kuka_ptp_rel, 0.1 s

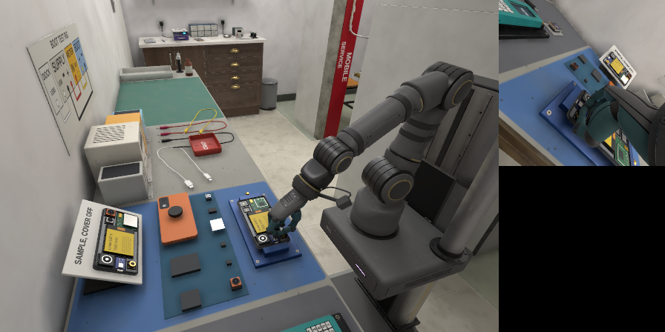R joints 5 -20 16 136 -3 26 14, 400 67 25, 1 0 -100, 100 0 1, 0, tips 14 33 86, 17 43 87, 5 37 56. Torso joints 404. Base. Camera 616 469 503, -27 -80 -54, -95 32 1

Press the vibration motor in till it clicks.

PTP_REL {A1 0.65, A2 1.75, A3 1.22, A4 -2.35, A5 -0.91, A6 0.64, A7 1.26}
GRIP(10.9)
SET_thumb({thumb_x -0.8, thumb_y -1.7, thumb_z -0.5})
SET_index({index_x -1.0, index_y 2.4, index_z -0.5})
